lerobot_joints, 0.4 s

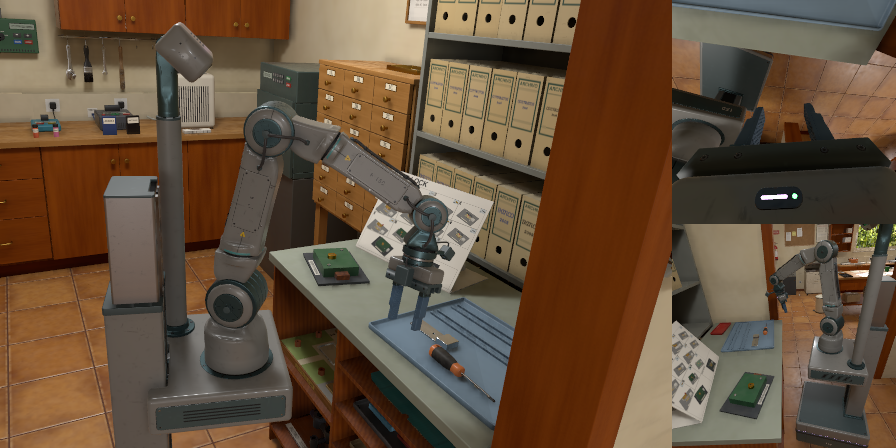R joints 23 5 3 116 -13 66 -42, 388 -169 174, -17 -15 -97, 47 -88 6, 53. Torso joints 390. Base. Camera -33 -1119 750, 25 91 -35, 97 -24 7
{"j1.pos": 23.4, "j2.pos": 4.8, "j3.pos": 3.4, "j4.pos": 115.7, "j5.pos": -13.0, "j6.pos": 66.4, "j7.pos": -42.1, "grip.pos": 48, "t1.pos": 390.2, "forward.pos": 0.0, "left.pos": 0.0, "turn_left.pos": 0.0}

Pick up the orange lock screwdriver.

{"j1.pos": 13.0, "j2.pos": 12.4, "j3.pos": 10.4, "j4.pos": 115.3, "j5.pos": -29.5, "j6.pos": 67.3, "j7.pos": -46.4, "grip.pos": 48, "t1.pos": 390.2, "forward.pos": 0.0, "left.pos": 0.0, "turn_left.pos": 0.0}
